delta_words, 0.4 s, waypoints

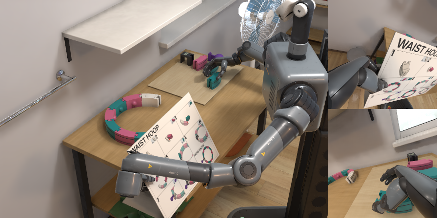R 220 1127 1935, -56 57 -60, -73 -1 68, 63, tips 17 7 124, 27 86 125, 6 87 125, -16 87 121. L -71 1057 1108, 67 50 55, 74 -51 -44, 0, tips 17 -39 124, 24 -52 125, 6 -53 124, -13 -54 121. Camera 1205, -1 57 82, 100 2 0

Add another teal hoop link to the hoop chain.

R down 36 open 1t500500500i500500500m500500500r500499500 L right 0 tipaway 0t506468485i498522490m500508496r499503499
